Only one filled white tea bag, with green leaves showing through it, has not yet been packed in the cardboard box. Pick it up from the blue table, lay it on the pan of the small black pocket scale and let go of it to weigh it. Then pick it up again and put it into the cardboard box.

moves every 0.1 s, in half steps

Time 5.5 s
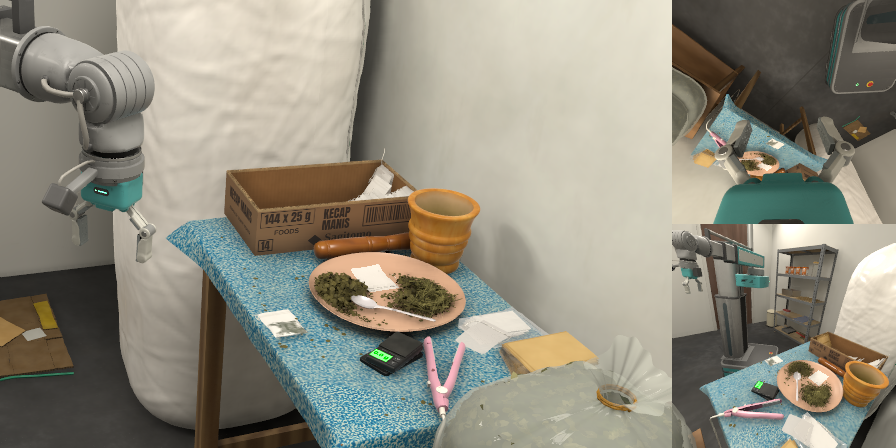C525 R448625495500600500406500535070e428576509

hold
R504500505500498500500
R508500514497496500500
R517500530494492502500
R528500547493488503500
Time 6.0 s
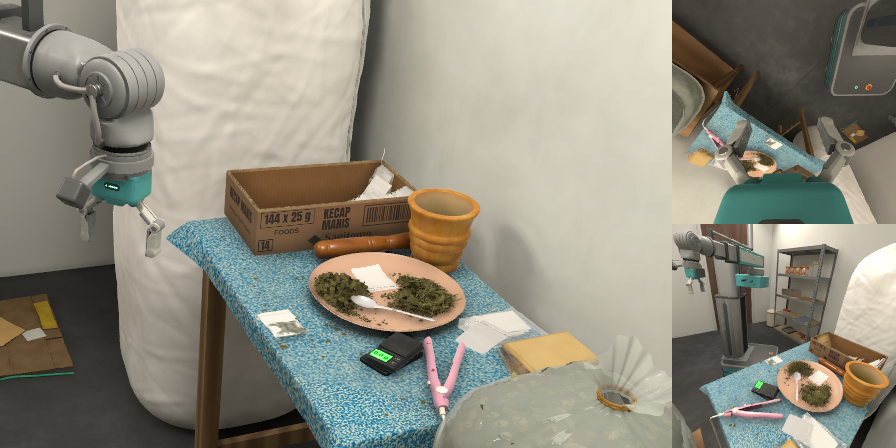C525 R451625500499600497405500531070e429576513

R540498566488484504500
R550498581484478503500
R553496591484476503500
R553496591484476503500
R555494591483476501500
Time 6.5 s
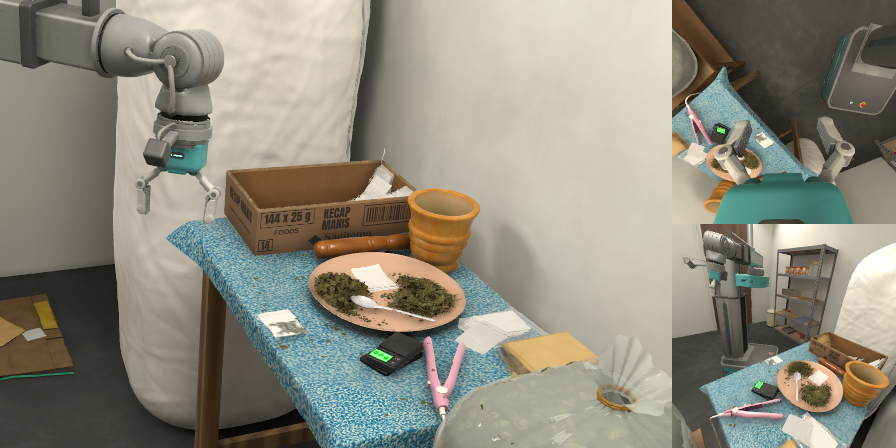C525 R463624519497599484401500513070e441576536

R555494591483476501500
R555492591483476501500
R554492590483474498500
R554492590483474498500
R555490591485476497500
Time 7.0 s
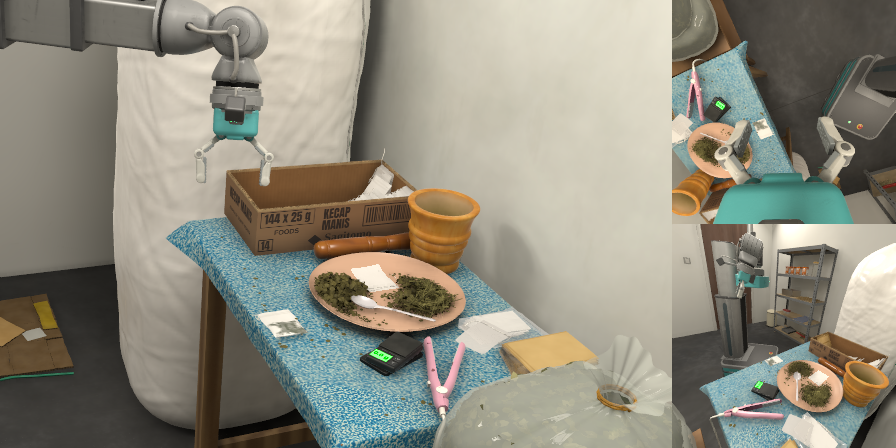C525 R480622546504594466401500488070e452576563

R557490590485476497500
R555488591483476495500
R555488591483476495500
R555486591485476494500
R550488581485478494500
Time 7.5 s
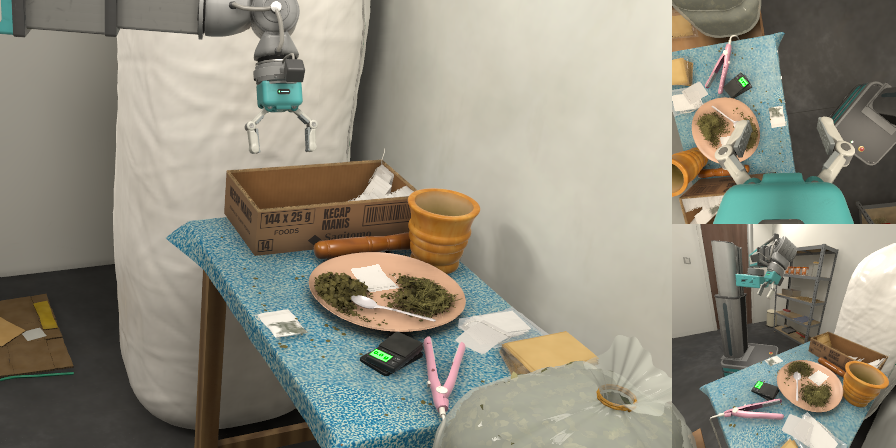C525 R494619568515588455405500468070e461576589

R541488567488480494500
R532492549492486496500
R521494532495490497500
R511496517
R503498507
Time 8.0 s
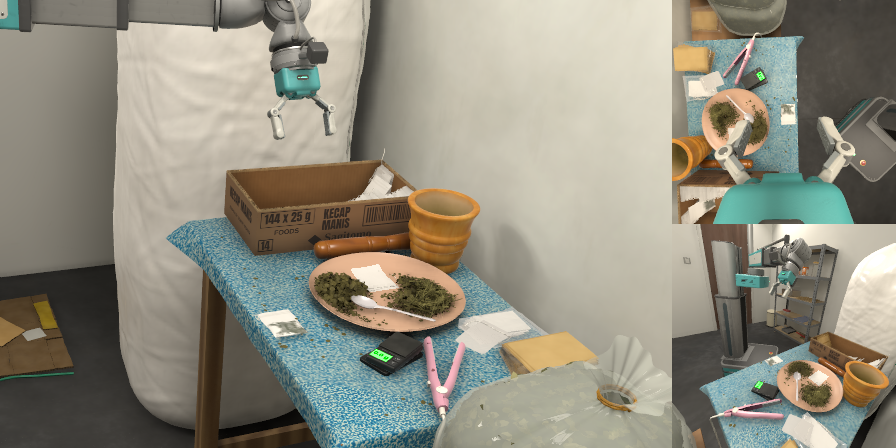C525 R501617581524584450410500457070e465576602

hold
hold
R499500498
hold
hold
R499500498
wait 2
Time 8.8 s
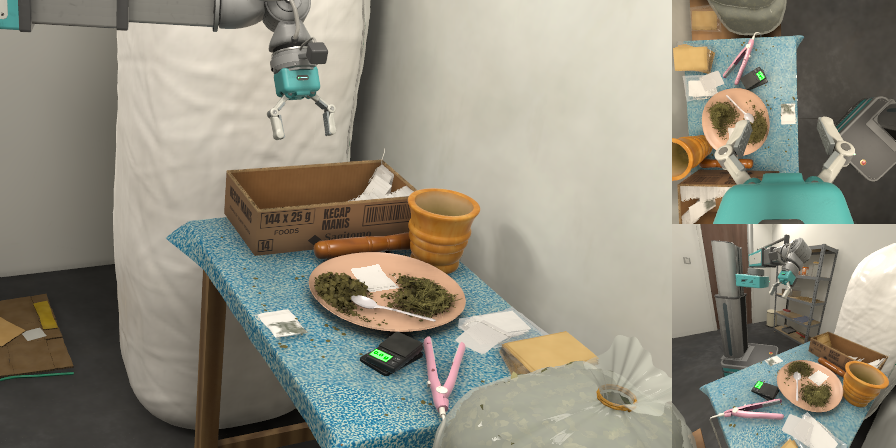C525 R501617580524584451410500457070e465576601

hold
R500502500
R500508500
R500516500e500516500
R500524500e500524500
R500532500e500532500
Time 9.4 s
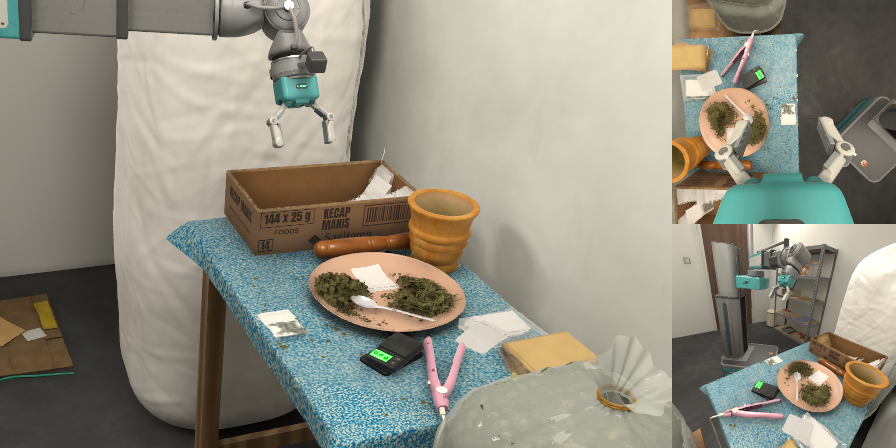C525 R501620580524584451410500457070e465579601

R500540500e502538499
R500548500e502542499
R500554500e502544496
R500558500e503544495
R500556500e503544497
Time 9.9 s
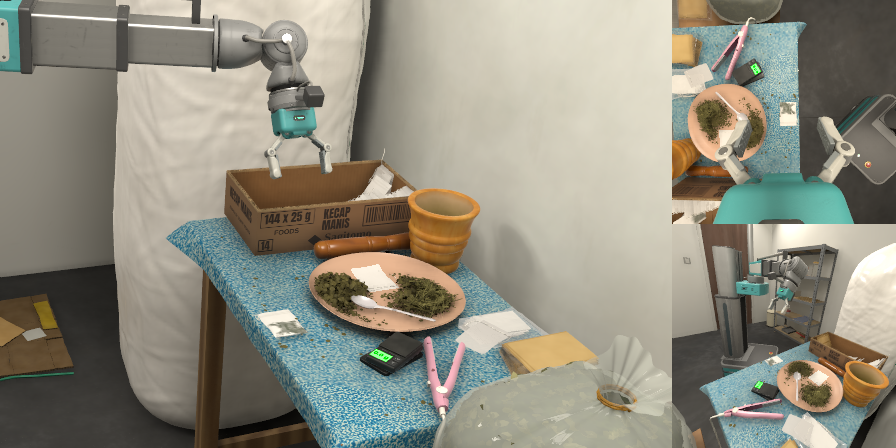C525 R501634580523585452410500457070e465591601

R500556500e502544499
R500554500e500544500
R500552500e500544500
R500554500e502544499
R501556502e502544499
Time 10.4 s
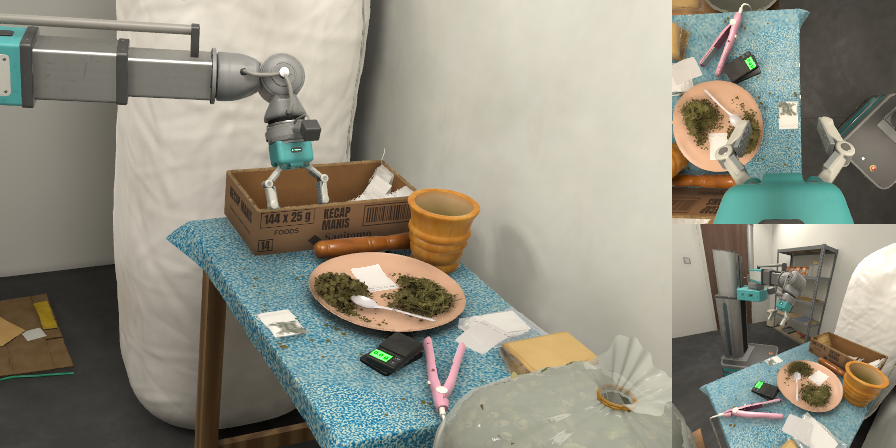C525 R501645580523585452410500457070e465603601

R500556500e502544499
R500554500e500544500
R500552500e500544500
R500552500e500544500
R500552500e500544500
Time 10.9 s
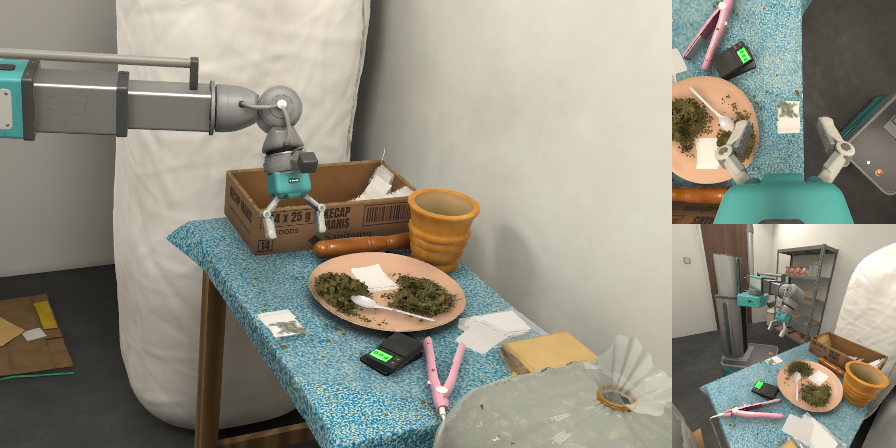C525 R501659580523585452410500457070e465616601

R500552500e500544500
R500552500e500544500
R500556500e502544499
R500554500e502544499
R500554500e500544500
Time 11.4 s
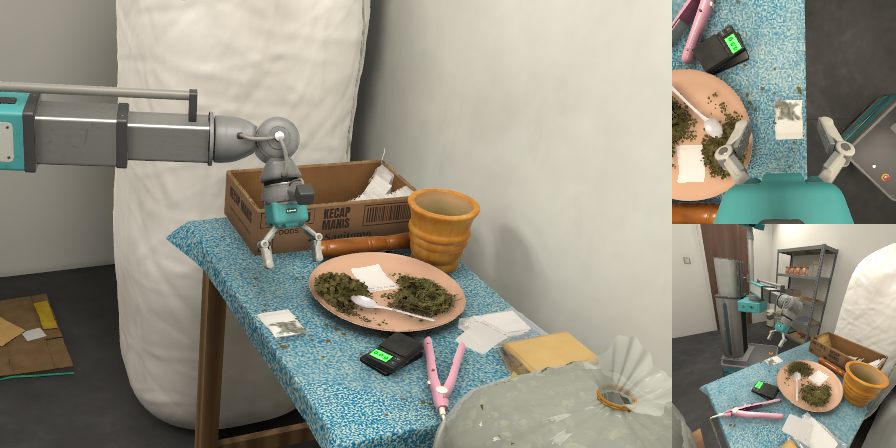C525 R501671580523585452410500457070e465628601

R498552501e500544500
R500554500e500544500
R500552500e500544500
R500552500e500544500
R500554500e500544500
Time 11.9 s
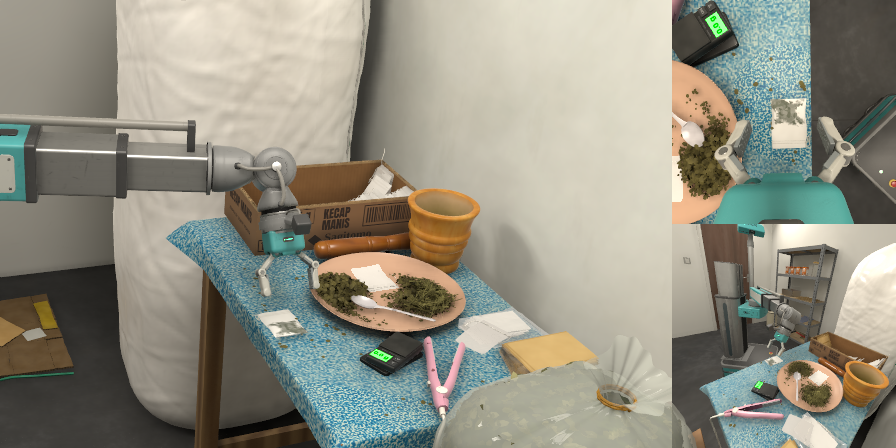C525 R501684580523585452410500457070e465641601

R500554500e502544499
R500550500e500544500
R500542500e498544504
R500532500e498534504
R500518500e500520503
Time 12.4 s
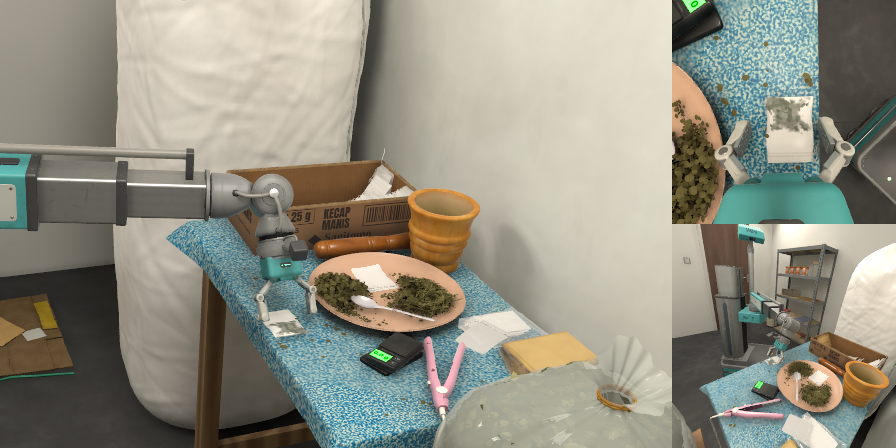C525 R501694580524584451410500457070e465653601

R500508500e500508500
hold
hold
hold
R499500498
R497502497501500502500
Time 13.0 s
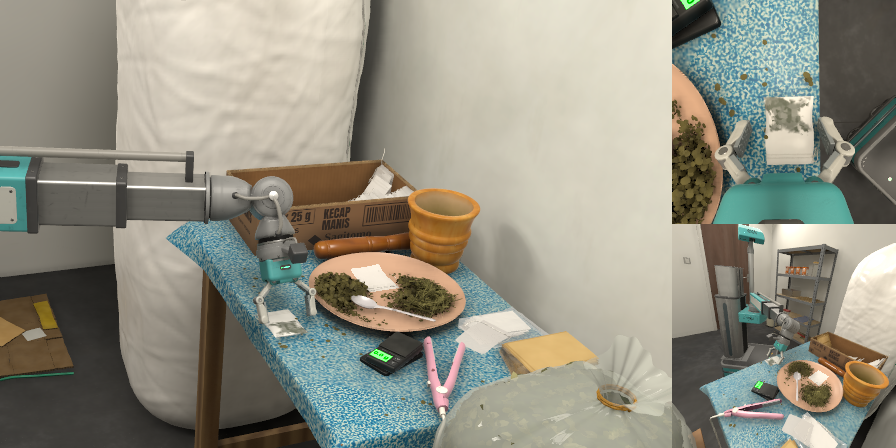C525 R501695580524584451410500457070e465654601

R496504495504502502500
R498504494505504503500
R498504494505502503500
R497504497507500502500
R499504498
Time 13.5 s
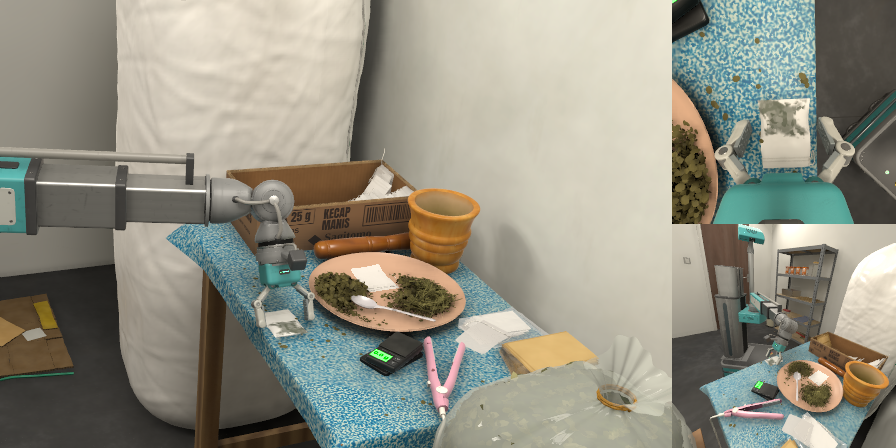C525 R500696579521587455409500458070e465654599

R500502500503502500500
hold
R499500498501500502480
hold
hold
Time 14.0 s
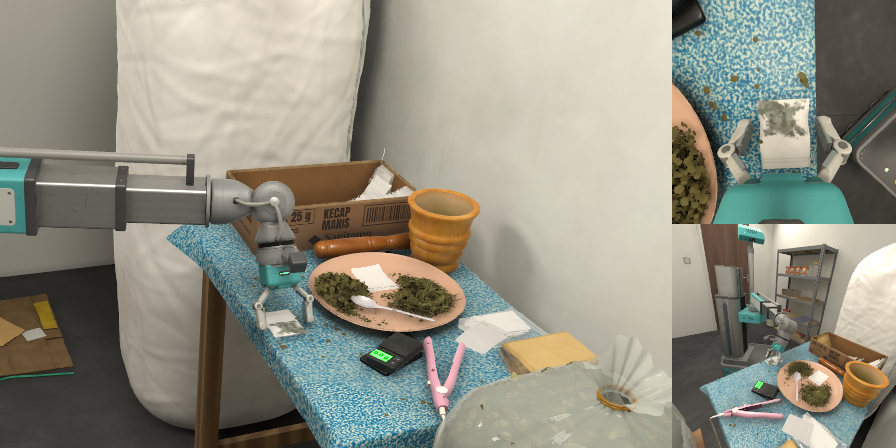C525 R500696579520587456409500459067e466654598

hold
hold
R500500500500500500494
R503500500
hold
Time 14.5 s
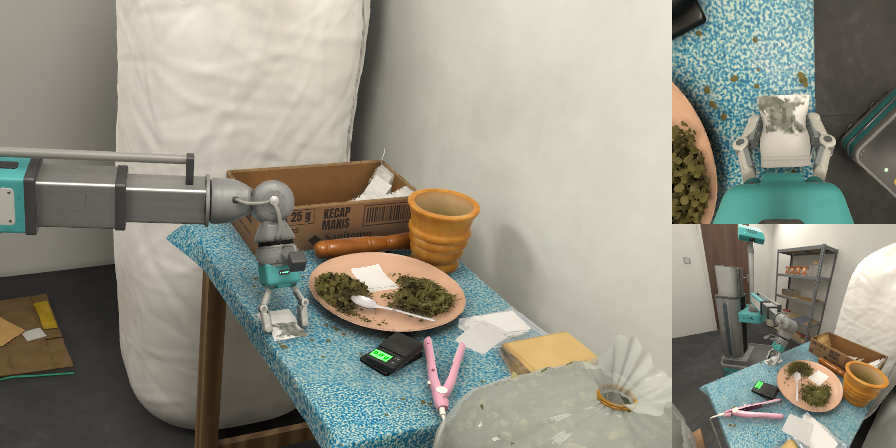C525 R500696579520587455409500459048e466654598

R503500500499500498490
R503500500497500500490
R503498500496500498490
R502498499496500498490
R500498497496500498490
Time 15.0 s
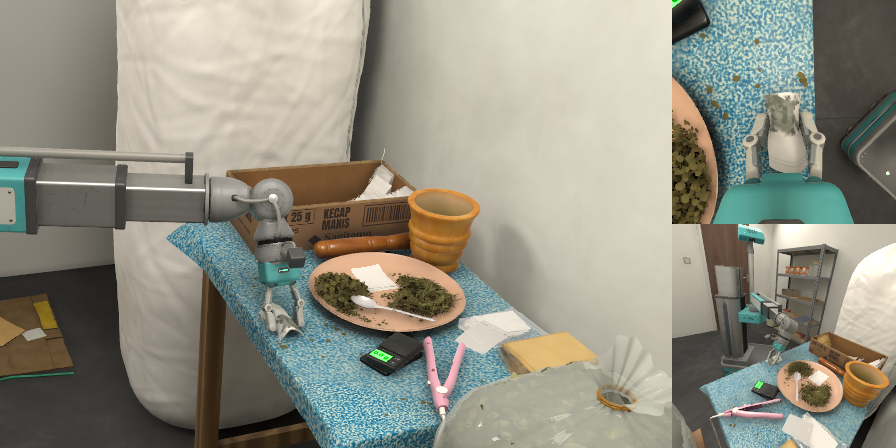C525 R500695579521586453409500459034e465654599

R503500497499500498490
R502500499500500500490
R503500500500500500490
hold
R502498499500500500497
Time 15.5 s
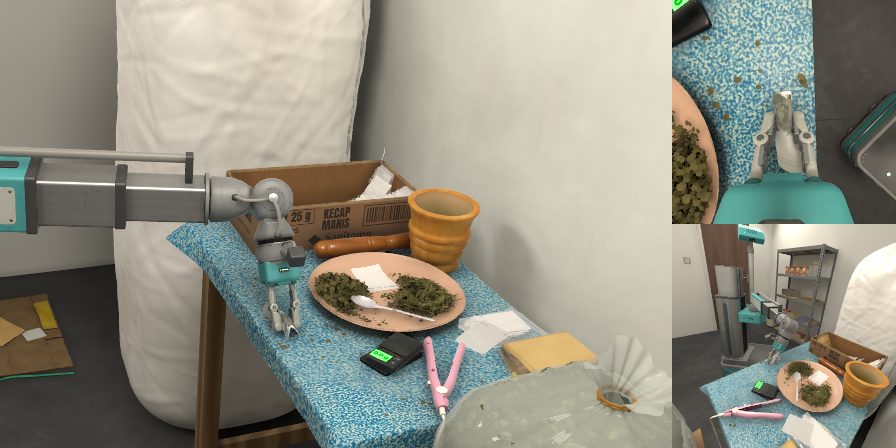C525 R500695579521585452409500459016e465654600

R502486499e500486497
R500468500e499468498
R498454501e498458501
R500450500e498454501
R500456500e500456500
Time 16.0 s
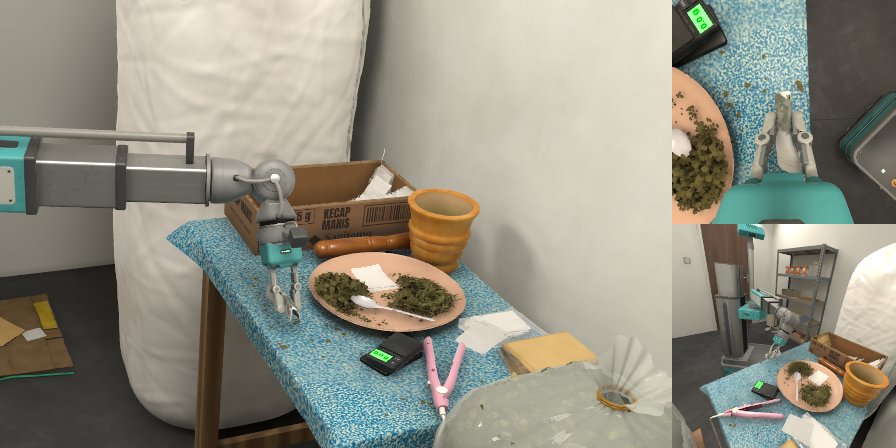C525 R500686579521585452409500459014e465645600

R500472500e502470499
hold
hold
hold
R506500498500502500500
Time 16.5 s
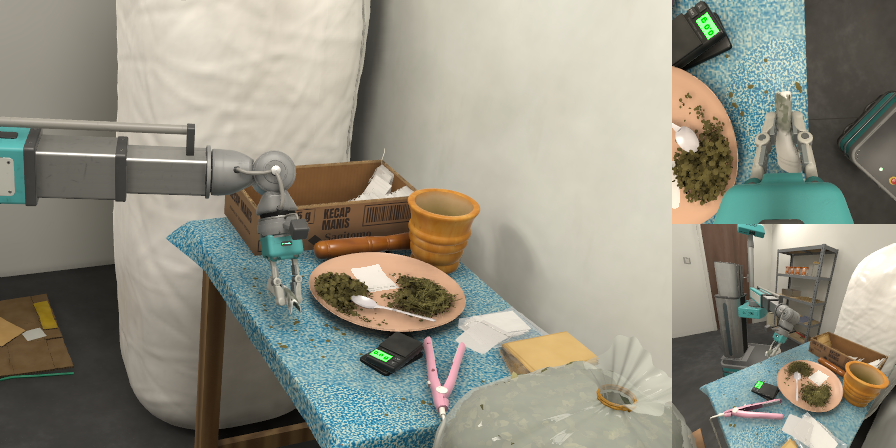C525 R500683579521585452409500459014e465642599

R513498497500508500500
R522500495500514500500
R529500492500520500500
R541500487500528500500
R550500486501534502500
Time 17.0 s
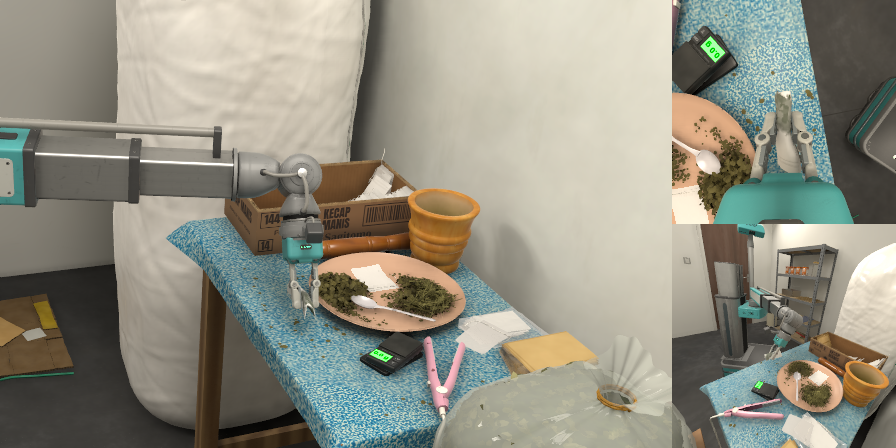C525 R508683577512585449403500477014e475642599

R554500485501536502500
R554498485500536500500
R553498486500536500500
R554500487500536500500
R554500487500536500500
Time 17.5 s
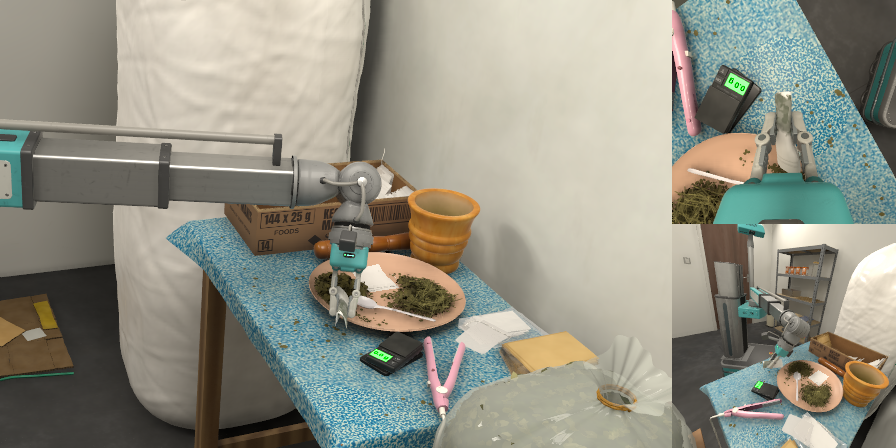C525 R523683573494585448401500510014e498642597

R553500486500536500500
R553500486500536500500
R553500486500536500500
R553500486500536500500
R553500486500534500500
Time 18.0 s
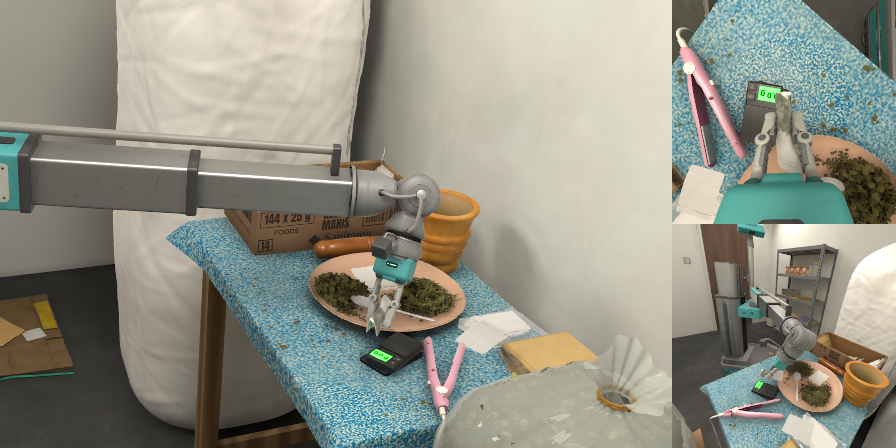C525 R536683569479585452408500540014e521642592

R547500488500530500500
R537500491502524499500
R523500494502516499500
R515500496500510500500
hold
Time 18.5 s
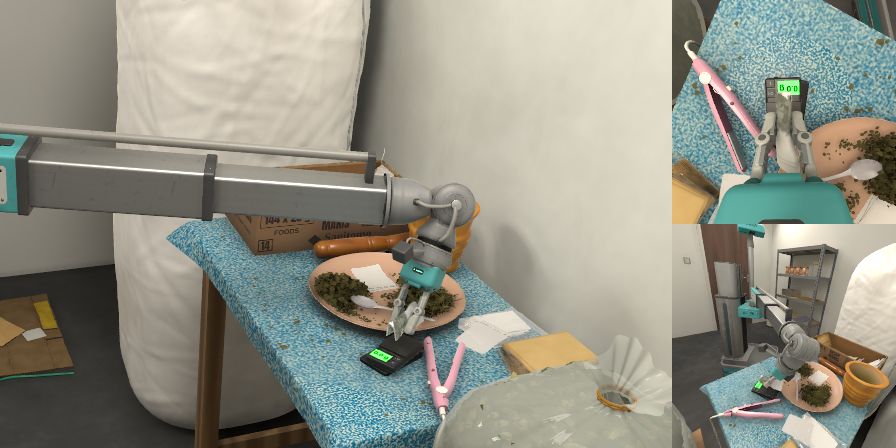C525 R545684567470586458418500558014e534642587

R503500500500502500500
R500500500
hold
hold
R500504500
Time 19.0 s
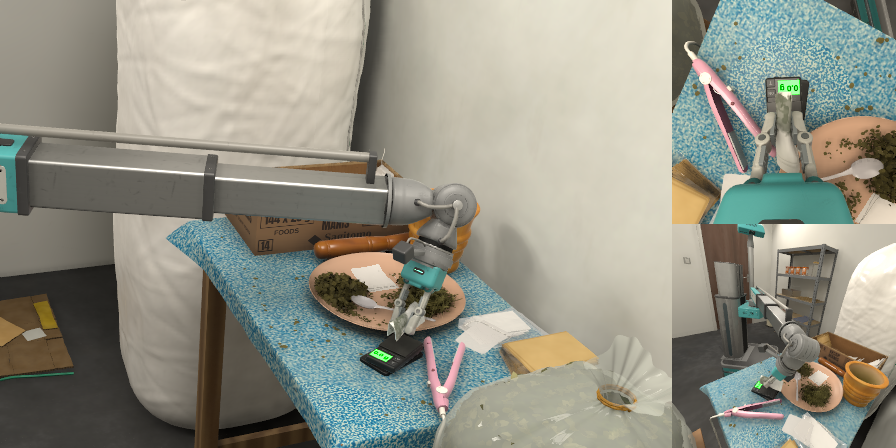C525 R545684567470586458419500558014e534642587

R500516500e500516500
R500528500e500528500
R500528500e500528500
R500514500
hold
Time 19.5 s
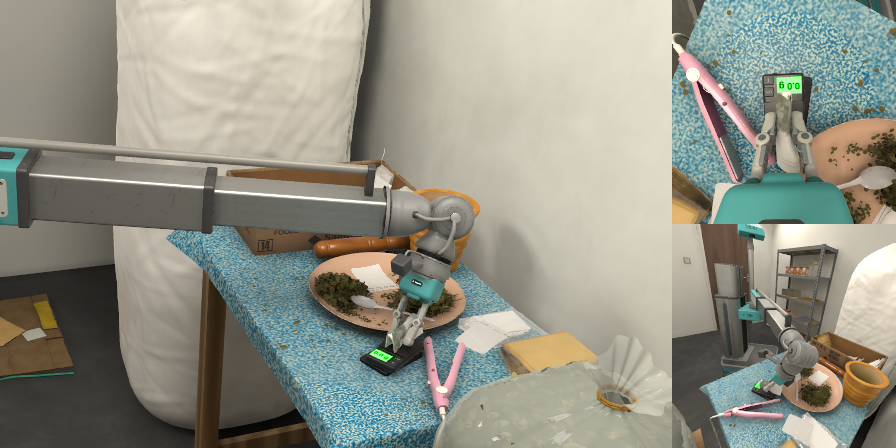C525 R545689567470586458419500558014e534647587

hold
R500500500500500500540
R500500500500500500540
R500500500500500500540
R500500500500500500540
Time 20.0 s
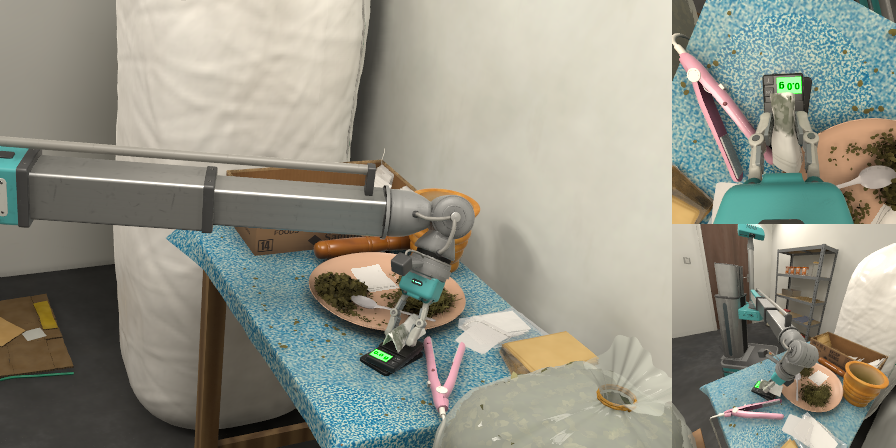C525 R545688567470586458419500558024e534647587

R500500500500500500540
R500500500500500500538
hold
hold
hold
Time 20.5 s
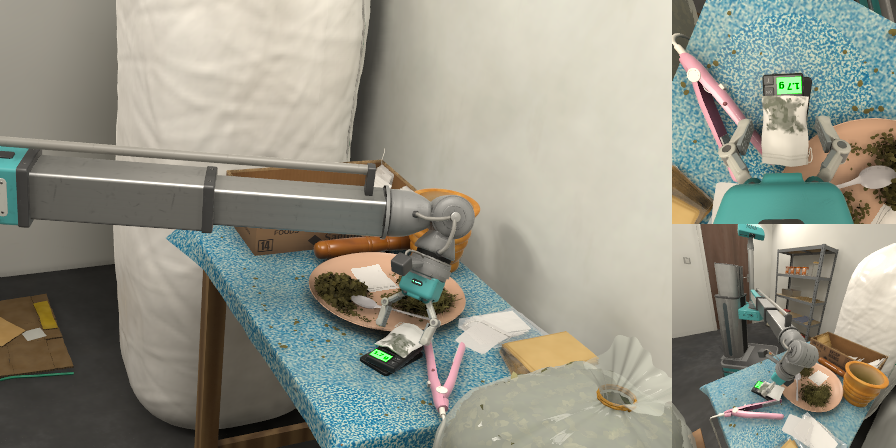C525 R545688567470586458419500558069e534647587

hold
hold
R500496500497500503500
R500492500494500505500
R501490502492500506500
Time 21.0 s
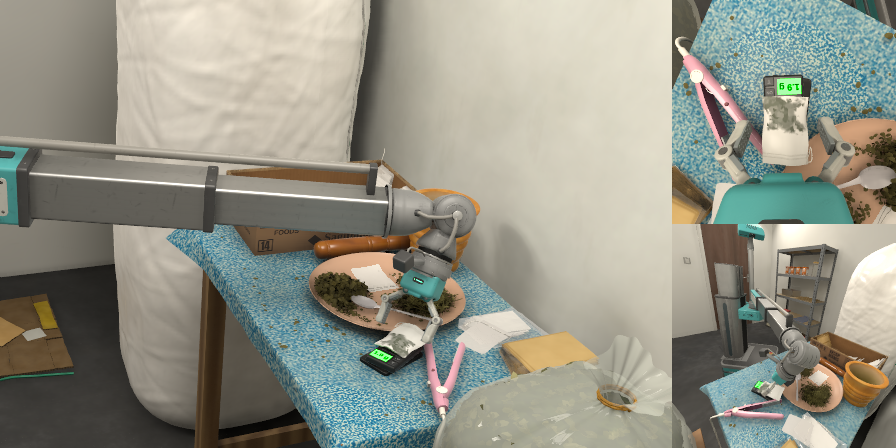C525 R545688567469584456419500558070e535647588

R500490500492500506500
hold
hold
R500500503498500501500
hold
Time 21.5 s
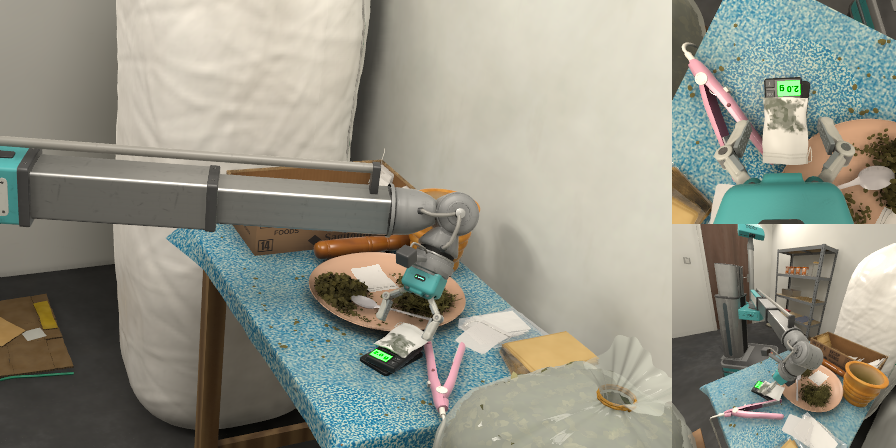C525 R545687567466581453419500558070e536647589

R500500500
hold
hold
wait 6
R500502500503500497500
R500506500505500493500
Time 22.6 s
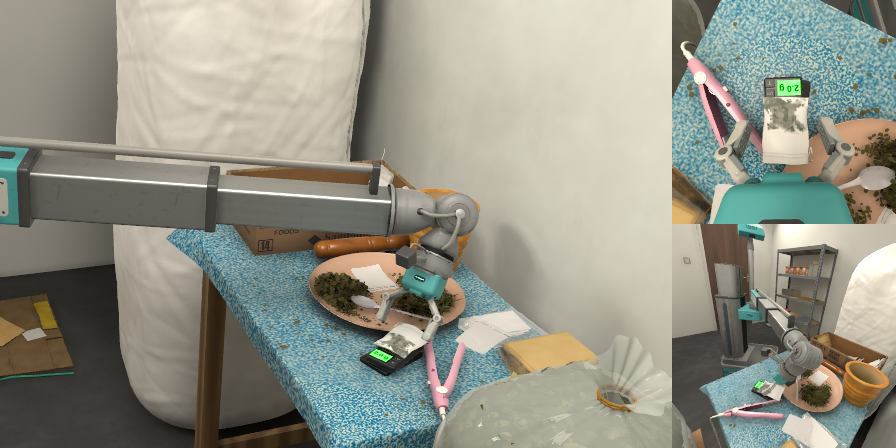C525 R545687567467582454419500558070e536647589

R499512498511500491500
R497516497517500489500
R497516497518500488500
R499514498517500486500
R500512500514500489500
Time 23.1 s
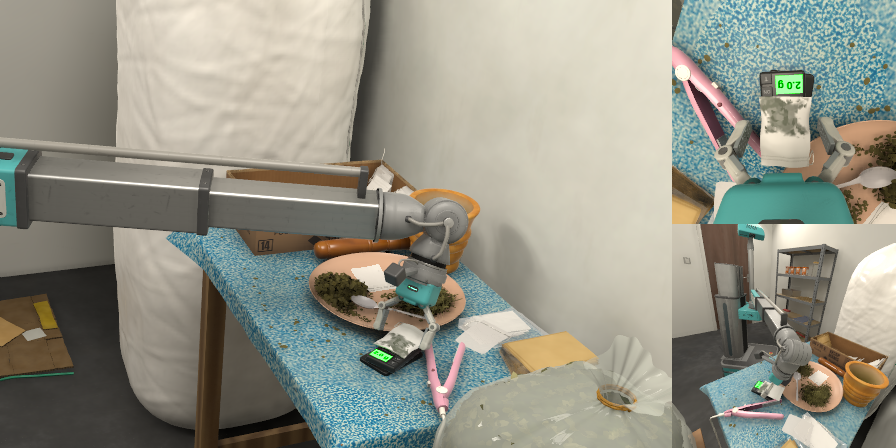C525 R545691566475590465419500558070e531647584

R500508500509500492500
hold
hold
R500500500
R500500500500500500483
hold
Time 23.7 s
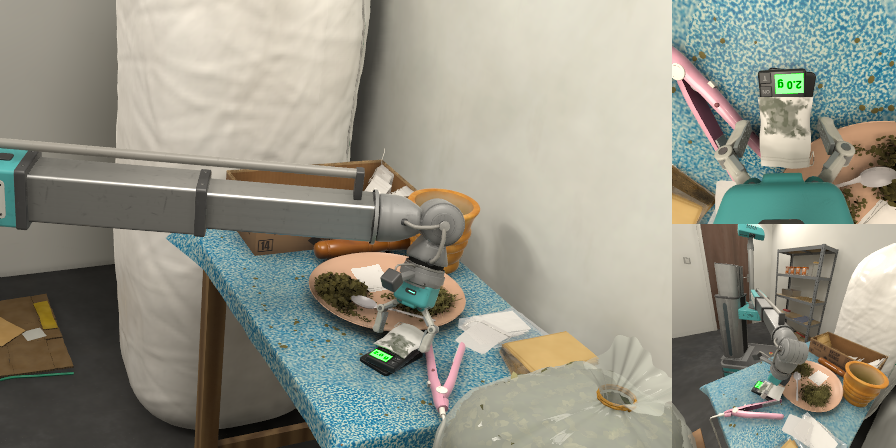C525 R545692566478592469419501558070e530647582

hold
hold
hold
hold
R500498500497500503500
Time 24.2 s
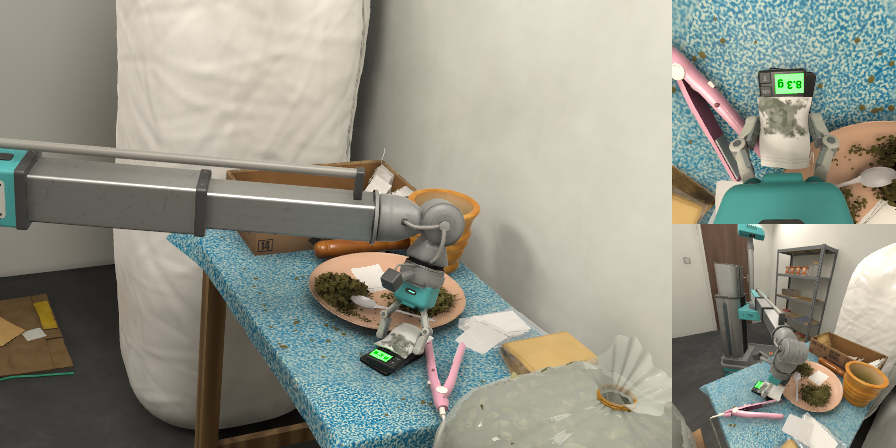C525 R545692566478592469419501558053e530647582

R500494500492500506500
R500492500491500508490
R500494500492500506490
R500494500494500505490
R500494500495500504490
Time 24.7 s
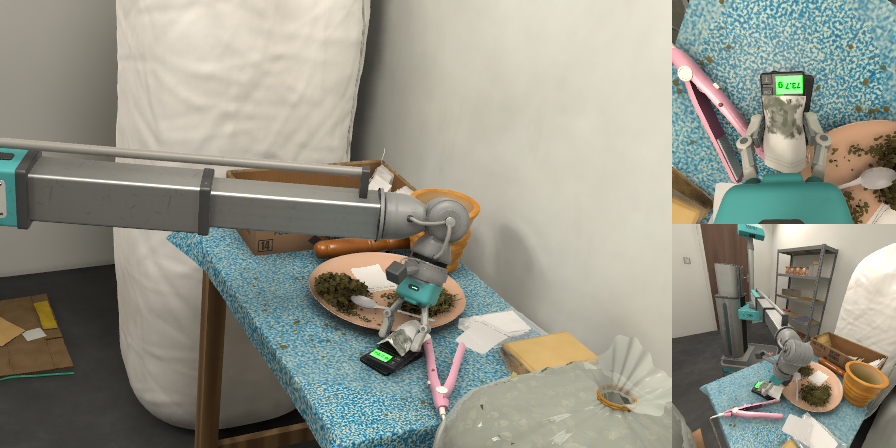C525 R545690566474589463419500558043e532647585

R500494500495500504490
R500494500494500502490
R500496500494500502490
R500494500494500505490
R500490500491500508490
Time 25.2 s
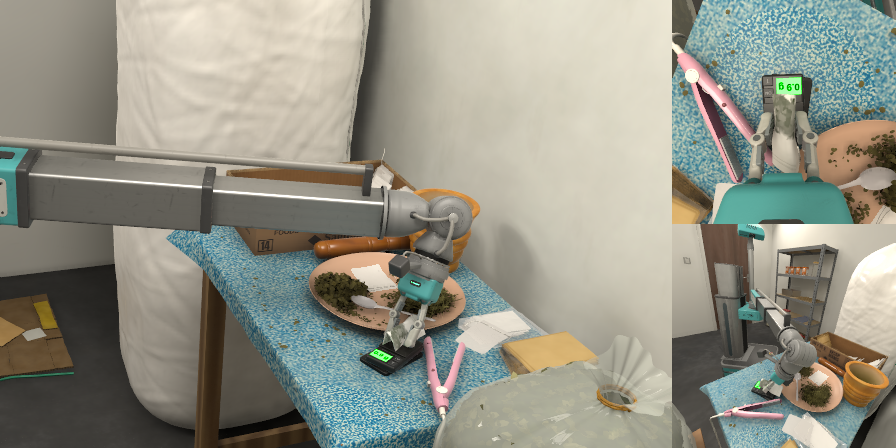C525 R545689566471586458419500558020e534647587

R501490502491500508492
R500492500494500505500
R500496500497500503500
hold
hold
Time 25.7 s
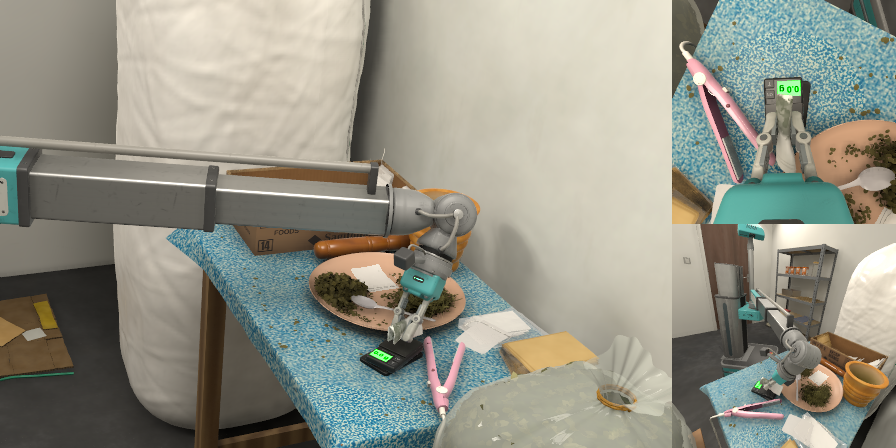C525 R545687566468583454419500558012e535647589

hold
hold
hold
R500500503
hold
R500500500
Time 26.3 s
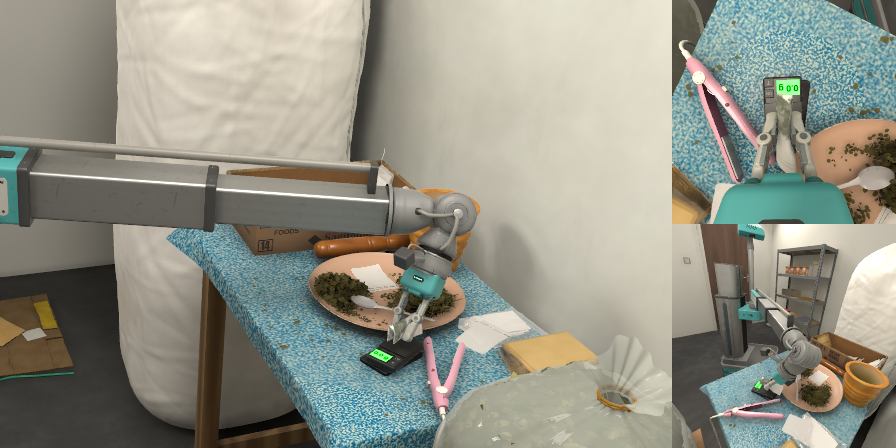C525 R545687567468583454419500558012e535647589

hold
hold
hold
R500500500500494500500
R500500500500488500500
R500500500500480500500
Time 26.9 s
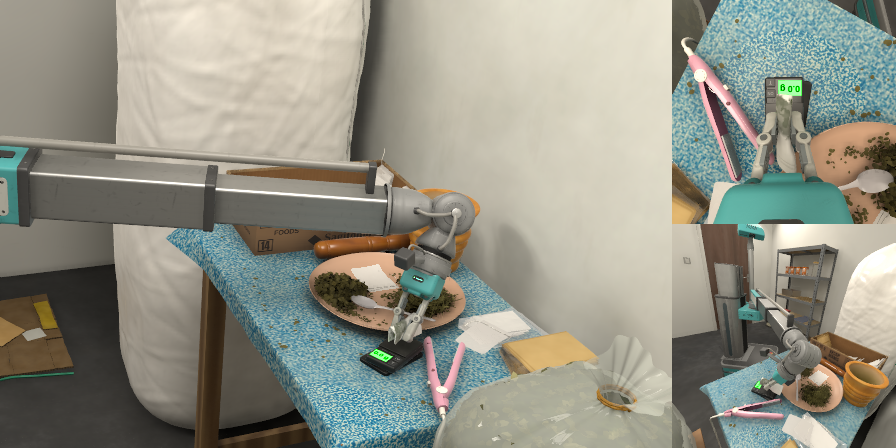C525 R545687567470583453416500554012e534647589

R500500500500470500500
R498500501500464500500
R500500500499462498500
R500500500499462498500
R500500500500462500500
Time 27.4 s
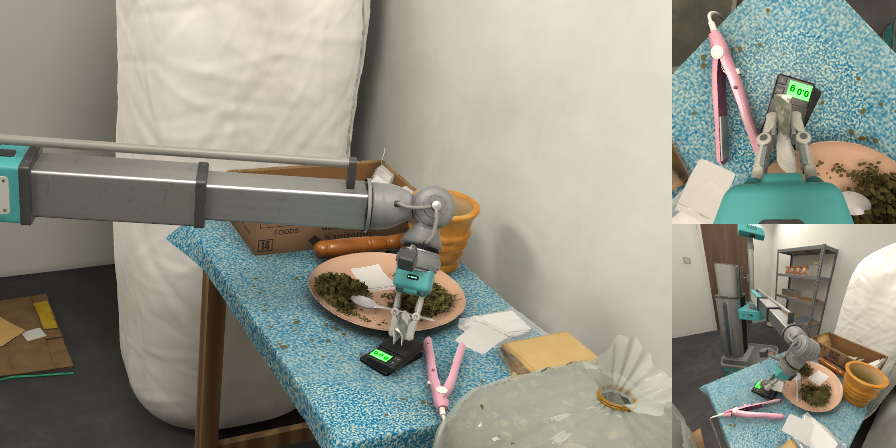C525 R545687567486583446403500525012e526647592

R500500500500462500500
R500500500500462500500
R500500500500462500500
R500500500499462498500
R500500500499462498500
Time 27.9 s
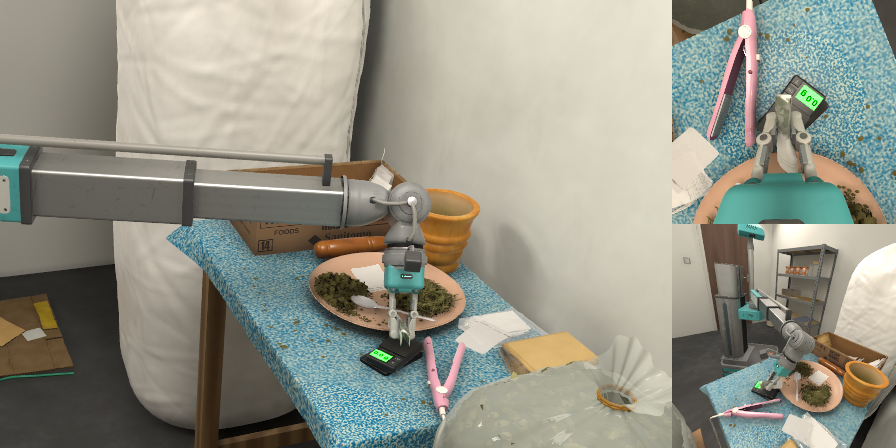C525 R545687567506583444401500490012e517647593

R500500500500462500500
R502498499500462500500
R500498500500462500500
R500498500500462500500
R500500500500462500500
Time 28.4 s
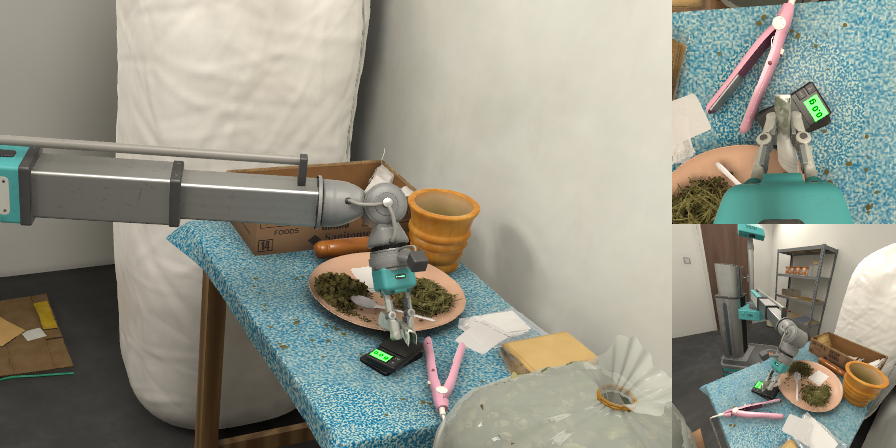C525 R545687567525583449410500456012e508647591

R500500500502462499500
R500500500502462499500
R500498500500462500500
R501498502500462500500
R500500500500462500500
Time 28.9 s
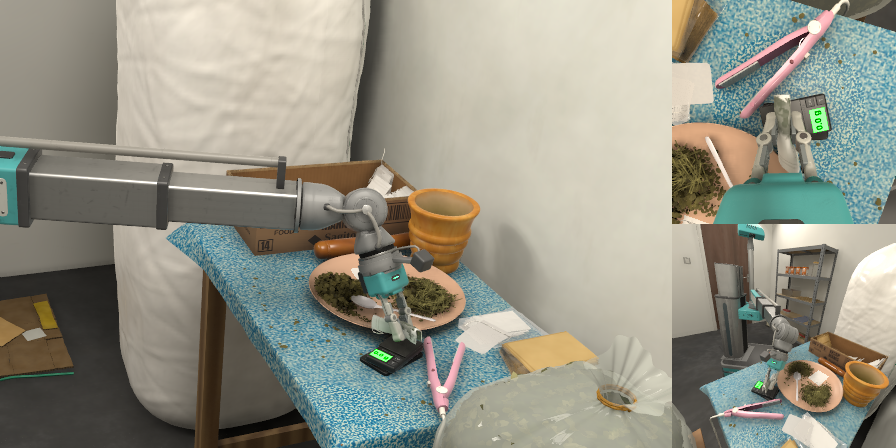C525 R545687567541583462432500427012e500647585

R500502500501462502500
R502504499503462503500
R502506499503462503500
R500506500504464505500
R500504500502466506500
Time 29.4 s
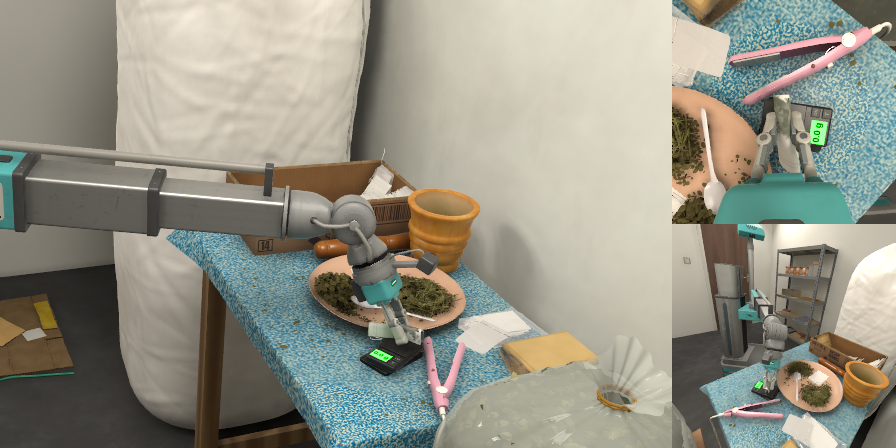C525 R545688567549585479461500408012e496647578

R500502500501474504500
R500502500501484502540
R500500500501492502540
R500500500500498500540
R500500500500500500540
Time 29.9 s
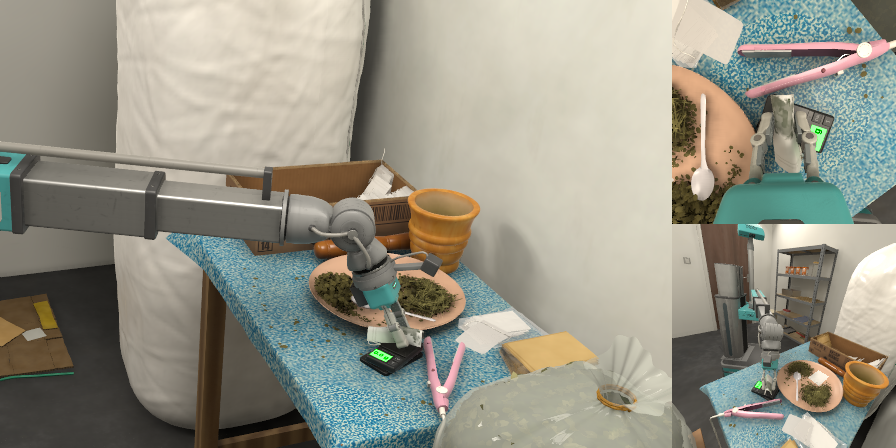C525 R545689567549586487474500403026e496647574

R500500500500500500540
R500500500500500500536
hold
hold
hold
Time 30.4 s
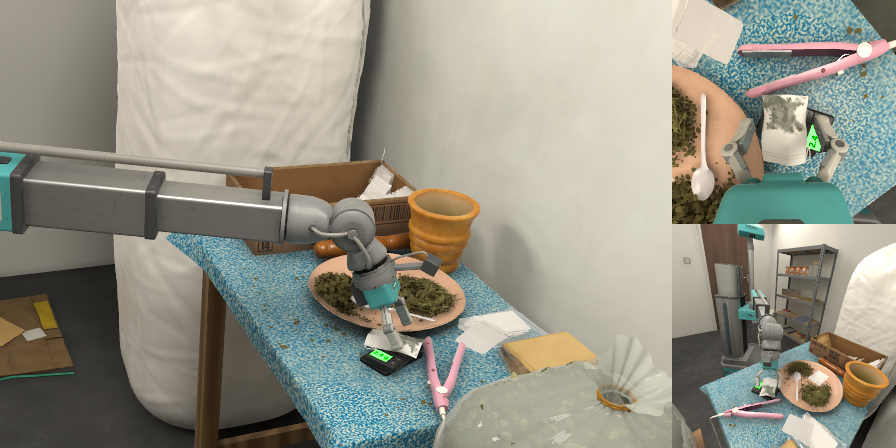C525 R545689567549586487474500403064e496647574

hold
hold
R500496500499500496500
R500492500498500491500
R498488501497500490500
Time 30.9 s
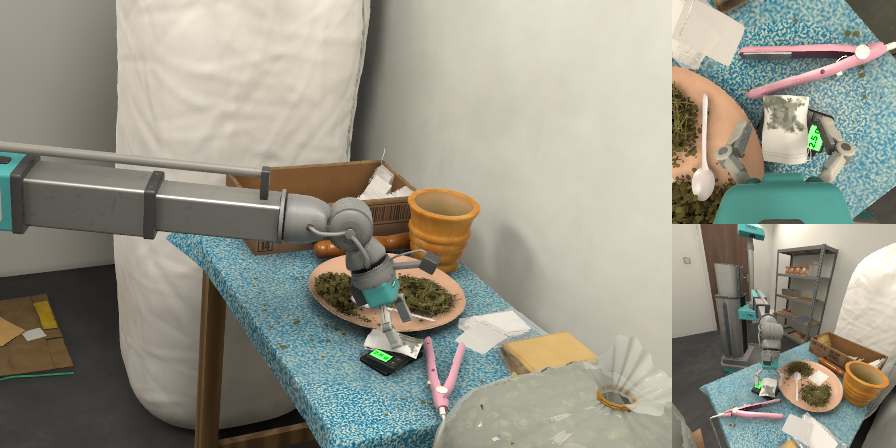C525 R545688567552584486474500403070e495647575

R500488500497500490500
R500492500
hold
R500500500499500498500
R500500500
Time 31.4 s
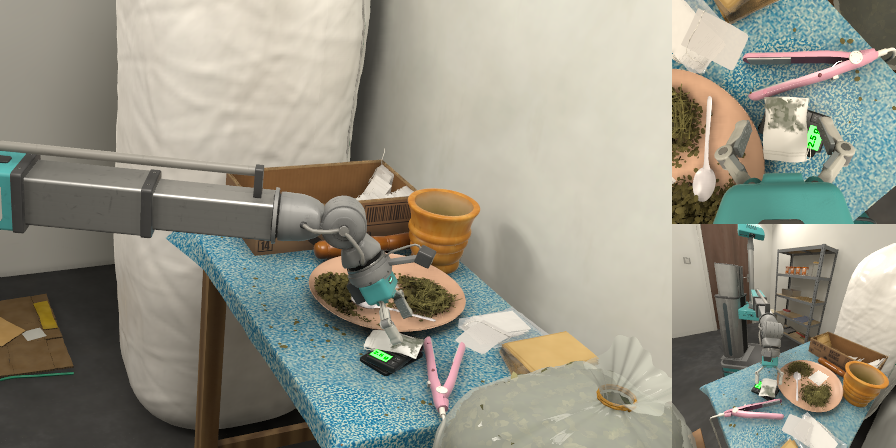C525 R545686567556581485474500403070e493647575

hold
hold
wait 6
R500502500503502503500
R502504499502504506500
R504510499503506510500
